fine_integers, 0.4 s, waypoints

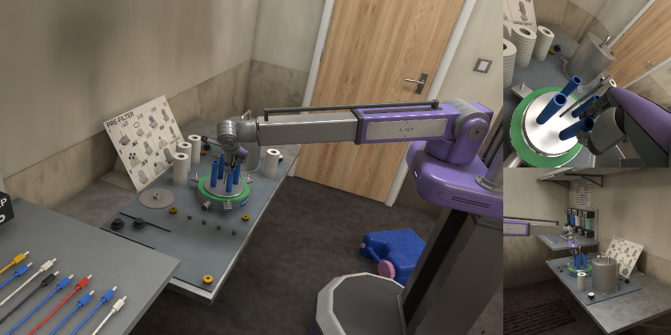R 782 93 868, -3 0 -100, -12 -99 1, 15, tips 15 31 122, 25 61 123, 8 62 123, -8 29 64, -17 31 56. Base. Camera 533 1252 1555, 13 -86 -49, -96 -22 14
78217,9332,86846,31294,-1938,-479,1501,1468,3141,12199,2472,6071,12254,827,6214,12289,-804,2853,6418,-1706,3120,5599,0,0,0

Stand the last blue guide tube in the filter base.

78208,9330,86808,31314,-1940,-455,1879,1457,2925,12124,2490,6293,12276,809,6465,12306,-804,2953,6418,-1687,3122,5666,1,0,-1
